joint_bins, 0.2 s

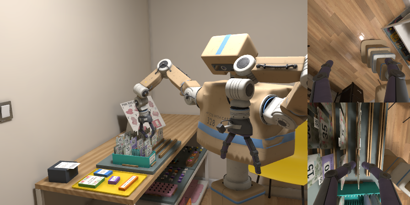R joints 6 121 -44 106 -57 19 -32, 137 -625 132, -19 -5 -98, -62 78 8, 13, tips 0 -15 146, 0 15 147. L joints 144 46 -109 129 -83 40 -101, 287 291 295, 0 0 -100, 0 -100 0, 126, tips 0 75 146, 0 -74 147. Torso joints 481. Base. Camera 941 928 659, -47 -86 -18, -87 49 -5

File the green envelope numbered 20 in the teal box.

127 127 128 128 128 128 128 27 128 128 128 128 128 128 128 128 128 128 128 128 128 255 128 128 128 128 128 128 128 128 128 128
